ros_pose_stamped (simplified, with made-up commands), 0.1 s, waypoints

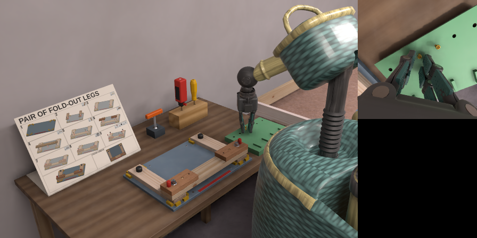R 712 -332 48, 1 -1 -100, -56 -83 0, 19. Camera -418 644 862, 77 -44 -46, -52 -85 -5
pose: {position: {x: 0.7120, y: -0.3324, z: 0.0475}, orientation: {x: 0.956, y: -0.292, z: 0.007, w: 0.003}}
gripper: {position: 0.0194}

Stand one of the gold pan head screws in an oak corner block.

pose: {position: {x: 0.7118, y: -0.3321, z: 0.0486}, orientation: {x: 0.956, y: -0.292, z: 0.003, w: 0.004}}
gripper: {position: 0.0064}
